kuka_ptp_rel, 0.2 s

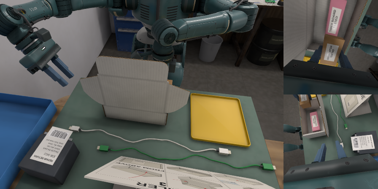R joints 101 33 -85 42 -60 94 -77, 617 -242 200, 5 54 -84, 100 0 6, 32. L joints 102 16 -94 75 -79 93 -31, 520 53 119, 1 0 -100, -100 0 -1, 51. Torso joints 292. Base. Camera 994 70 585, -66 -12 -74, -17 99 -1

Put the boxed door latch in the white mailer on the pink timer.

L: PTP_REL {A1 -0.63, A2 -7.68, A3 0.19, A4 -7.09, A5 -0.14, A6 -0.11, A7 0.61}
L: GRIP(48.5)
